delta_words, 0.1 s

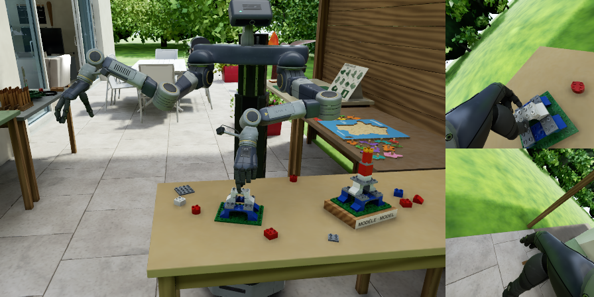R -554 335 1298, 0 100 0, -65 0 -76, 96, tips 15 -12 123, 21 106 124, 4 106 125, -13 107 122, -28 104 102. L 61 523 1089, 0 100 0, 18 0 98, 17, tips 15 -24 124, 15 -70 126, 7 -43 69, -10 -41 60, -22 -40 55. Base. Camera 632, 0 33 94, 100 0 0

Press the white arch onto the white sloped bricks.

R right 0t500500500 L up 8 tipaway 0 close 10t500491500i500501500m500500506r500501505l500500505 B500500500
